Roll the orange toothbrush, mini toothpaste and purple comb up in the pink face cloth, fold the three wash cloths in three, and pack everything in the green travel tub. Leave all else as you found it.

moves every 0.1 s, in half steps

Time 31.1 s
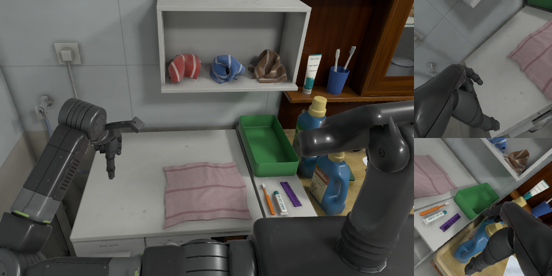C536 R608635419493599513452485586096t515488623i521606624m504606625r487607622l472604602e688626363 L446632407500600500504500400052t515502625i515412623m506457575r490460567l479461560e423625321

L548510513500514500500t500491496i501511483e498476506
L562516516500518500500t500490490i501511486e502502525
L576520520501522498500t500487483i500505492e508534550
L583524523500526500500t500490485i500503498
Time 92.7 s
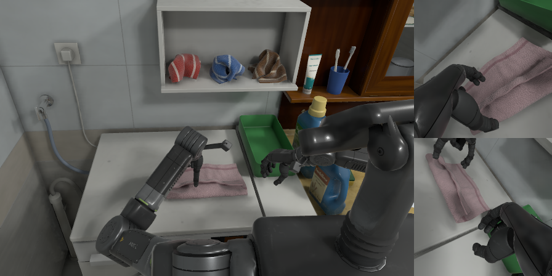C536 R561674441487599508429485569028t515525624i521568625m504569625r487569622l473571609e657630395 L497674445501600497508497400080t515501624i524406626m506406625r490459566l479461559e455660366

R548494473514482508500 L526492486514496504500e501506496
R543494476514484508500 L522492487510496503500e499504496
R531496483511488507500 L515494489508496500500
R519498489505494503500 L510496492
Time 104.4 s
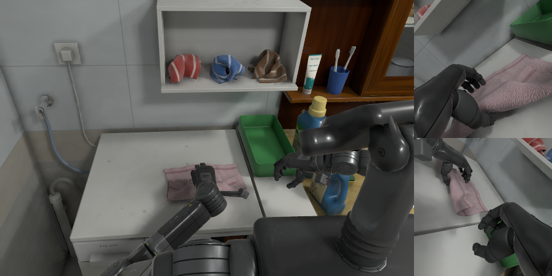C536 R569673437480597515424475560028t515525624i521568625m504569625r487569622l473571609e670631385 L506687446494587549512549414057t515488624i521416625m504415625r487418621l473419611e457676347

L500504494490500499500t500499500i500501500m500501500r500501500l499494498
L499502496490500499500t500498500i500501500m500500501r500503500l499499498
L499504498488500499500t500494500i500504500m500502500r500503500l500503499
L501504498484500498500t500499500i500501500m500501500r500501500l500502500e497488518
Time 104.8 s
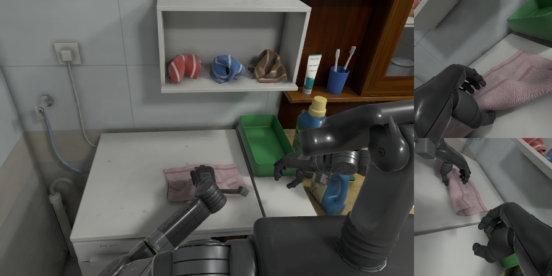C536 R569673437480597515424475560028t515525624i521568625m504569625r487569622l473571609e670631385 L506689445494590543512543411055t515487624i521418625m504416626r487420621l472416609e457675349

L502502501482500497500t500495500i500503500m500502500r500503500l500504500
L499502504480500497500t500495500i500503500m500502500r500503500l500503500
L499504504480500497500t500496500i500503500
L499506504480500499500t500498500r500503500l500503500
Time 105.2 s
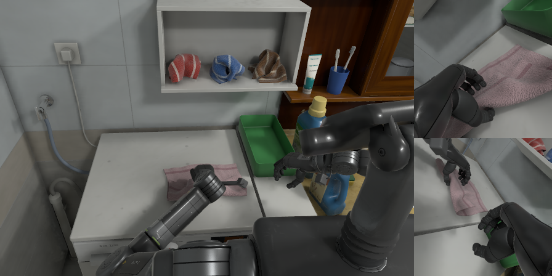C536 R569673437480597515424475560028t515525624i521568625m504569625r487569622l473571609e670631385 L506689446496596529513529405047t515481624i521420625m504419625r488423622l473422609e457673354

L499508502480500499500m500502500
L500510500482500497500t500501500l500502500
L501512498484500498500r500502500
L501514498488500499500
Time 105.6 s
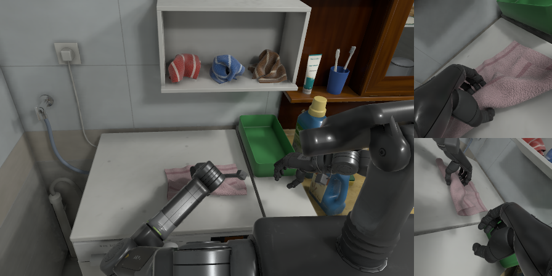C536 R569673437480597515424475560028t515525624i521568625m504569625r487569622l473571609e670631385 L506690446498598518513518402047t515482624i521420625m504420625r487425622l473424609e459671358

L498504499494500500500
hold
Lr500501500l500501500
hold
Lt499498500i500502500m500501500
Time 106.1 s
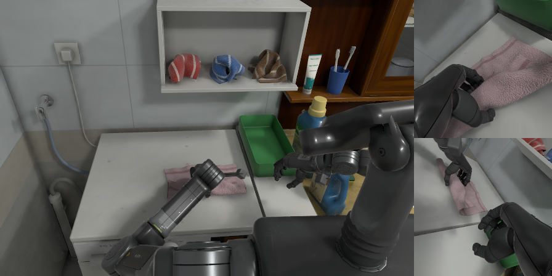C536 R569673437480597515424475560028t515525624i521568625m504569625r487569622l473571609e670631385 L506691446498599515513515402046t516483624i521422626m504421625r488427622l473425609e459671359

L501498498504500499500t500493499i500504499m500502499
L501498496506500500500t500490498i500506499m500503499
Lt500490499m500503500r500501500l500501500
Lt500491499i500505500
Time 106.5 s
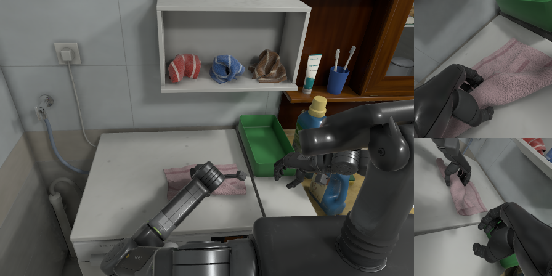C536 R569673437480597515424475560028t515525624i521568625m504569625r487569622l473571609e670631385 L506691446498598517513517402039t515478624i521424625m504424625r488427622l473425609e459671358

Lm500502500r500502500l500502500
Lt501492499i499506500m500503500r500503500l500502500
Lt501491498l500502500
Li500507499r500503500l500502500
